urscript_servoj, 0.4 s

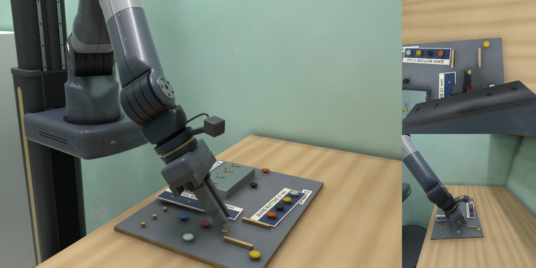R joints 28 54 81 52 33 88, 610 -181 39, 51 21 -83, 38 -93 0, 12. Torso joints 473. Camera 934 -668 355, -58 76 -29, 80 61 2
servoj([0.4812, 0.9423, 1.4204, 0.9051, 0.5678, 1.5431])
rq_move(226)
set_torso([0.473])

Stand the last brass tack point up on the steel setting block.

servoj([0.4675, 0.9737, 1.3971, 0.9170, 0.5552, 1.5411])
